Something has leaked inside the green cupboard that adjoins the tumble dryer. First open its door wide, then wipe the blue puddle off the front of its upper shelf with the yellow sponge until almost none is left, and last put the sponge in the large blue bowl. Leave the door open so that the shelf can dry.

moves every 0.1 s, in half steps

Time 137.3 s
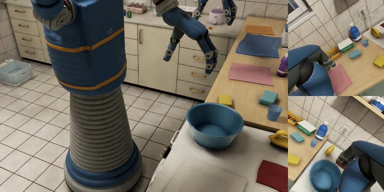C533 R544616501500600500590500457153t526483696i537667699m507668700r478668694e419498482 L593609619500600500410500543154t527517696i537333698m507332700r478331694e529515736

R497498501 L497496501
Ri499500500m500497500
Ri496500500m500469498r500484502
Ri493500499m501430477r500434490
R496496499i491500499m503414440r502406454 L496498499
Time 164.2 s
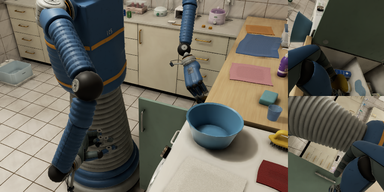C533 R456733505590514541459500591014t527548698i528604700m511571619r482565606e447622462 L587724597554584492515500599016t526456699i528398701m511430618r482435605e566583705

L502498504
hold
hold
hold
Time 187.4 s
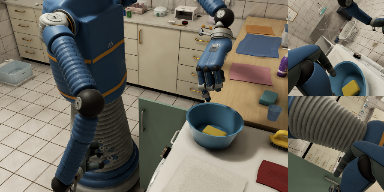C533 R456751505590514541459500591014t527548698i528604700m511571619r482565606e447639462 L573650500523596482560500580045t526474698i526376699m511430619r482435607e537547626

L500456619
L499464604
L499472582
L498482557
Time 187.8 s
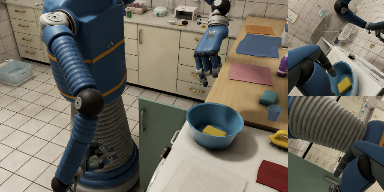C533 R456751505590514541459500591014t527548698i528604700m511571619r482565606e447639462 L573643517523596481560501580045t527474698i526376699m511430619r482435607e539536643

hold
L500496514
hold
hold
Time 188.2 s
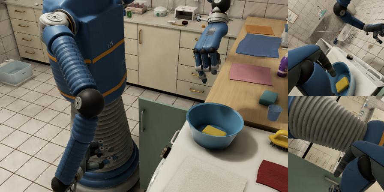C533 R456751505590514541459500591014t527548698i528604700m511571619r482565606e447639462 L573642521522596483561501579045t526474698i526376699m511430619r482435607e539535645

hold
hold
hold
hold
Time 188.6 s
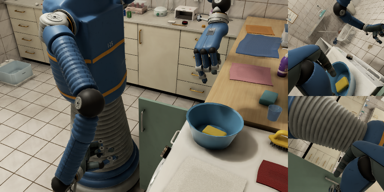C533 R456751505590514541459500591014t527548698i528604700m511571619r482565606e447639462 L573642521521596483561500580045t526474698i526376699m511430619r482435607e539535645

hold
hold
hold
hold
